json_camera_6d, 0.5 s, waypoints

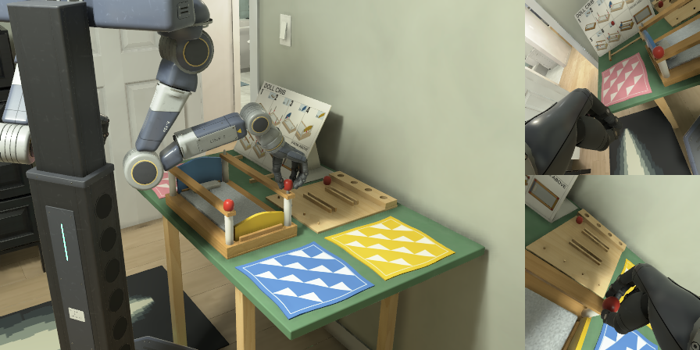R 70 22 1513, 0 92 39, 84 -21 50, 19, tips 15 28 124, 21 61 126, 4 62 125, -13 56 122, -28 58 110. L -502 -90 1687, 1 92 39, -66 30 -69, 0, tips 13 -42 123, 22 -49 125, 3 -50 125, -13 -51 121, -28 -53 109. Base. Camera 783, 0 -92 -40
{"right": {"position": [0.070, 0.022, 1.513], "rotation": [-0.542, -0.332, 0.772, 0.840, -0.212, 0.499], "gripper": 0.019, "thumb": [0.015, 0.028, 0.124], "index": [0.021, 0.061, 0.126], "middle": [0.004, 0.062, 0.125], "ring": [-0.013, 0.056, 0.122], "little": [-0.028, 0.058, 0.110]}, "left": {"position": [-0.502, -0.090, 1.687], "rotation": [0.751, 0.256, -0.608, -0.660, 0.300, -0.689], "gripper": 0.000, "thumb": [0.013, -0.042, 0.123], "index": [0.022, -0.049, 0.125], "middle": [0.003, -0.050, 0.125], "ring": [-0.013, -0.051, 0.121], "little": [-0.028, -0.053, 0.109]}, "base": [0.000, 0.000, 0.000]}

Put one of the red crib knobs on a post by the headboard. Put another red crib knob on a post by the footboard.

{"right": {"position": [0.069, 0.029, 1.515], "rotation": [-0.542, -0.331, 0.772, 0.840, -0.211, 0.499], "gripper": 0.004, "thumb": [0.016, 0.040, 0.121], "index": [0.020, 0.053, 0.123], "middle": [0.005, 0.057, 0.123], "ring": [-0.013, 0.056, 0.122], "little": [-0.027, 0.058, 0.110]}, "left": {"position": [-0.503, -0.090, 1.687], "rotation": [0.751, 0.256, -0.608, -0.660, 0.301, -0.689], "gripper": 0.000, "thumb": [0.013, -0.045, 0.122], "index": [0.022, -0.051, 0.125], "middle": [0.004, -0.049, 0.125], "ring": [-0.013, -0.051, 0.121], "little": [-0.028, -0.053, 0.109]}, "base": [0.000, 0.000, 0.000]}
